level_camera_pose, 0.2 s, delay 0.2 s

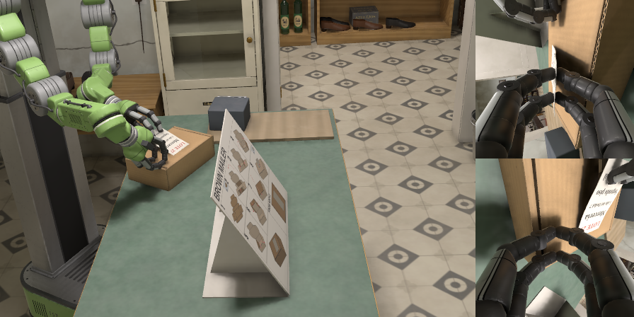R -283 864 1573, 35 77 54, 41 -64 65, 0, tips 19 -4 145, 18 7 146, -18 7 146, -18 -4 145. L -303 844 1698, 78 37 -50, -31 93 20, 0, tips 18 6 146, 18 -5 146, -18 -6 145, -18 5 147. Base. Camera 949, -3 49 87, 100 6 0
R429716643535577554541436565000t500500500i500500500m500500500r500500500 L424711675578537450469593520000t500500500i500500500m500500500r500500500 B500500500

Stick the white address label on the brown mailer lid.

R429717644535577554541436564000t500523486i500465476m500464476r500532477 L424713674578537450469593520000t500490495i500516492m500516492r500488495
